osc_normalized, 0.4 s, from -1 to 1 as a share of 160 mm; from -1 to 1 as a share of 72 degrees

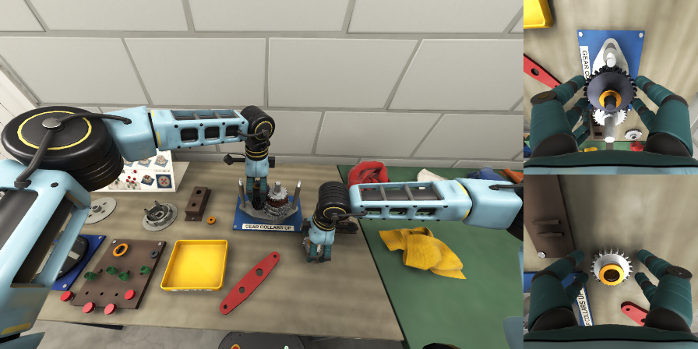R 363 -173 26, 0 0 -100, -100 9 0, 69, tips 19 -43 131, 19 43 131, -19 45 131, -19 -43 131. L 503 -5 140, 0 0 -100, 100 -8 0, 65, tips 19 40 131, 19 -41 131, -19 -42 131, -19 40 131. Base. Head -2 45. Camera 136 -4 562, 71 -3 -70, -4 -100 0

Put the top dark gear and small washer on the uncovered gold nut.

[0.029, 0.019, 0.316, 0.000, 0.000, 0.000, -0.27, 0.000, 0.000, 0.000, 0.000, -0.019, 0.001, 0.000, -0.014, 0.001, 0.000, 0.006, 0.000, 0.001, -0.002, 0.003, 0.000, 0.000, 0.000, 0.21, 0.000, -0.072, -0.006, 0.000, 0.103, -0.012, 0.000, 0.112, -0.012, 0.000, -0.091, -0.012, 0.000, 0.000, 0.000, 0.000, 0.000]
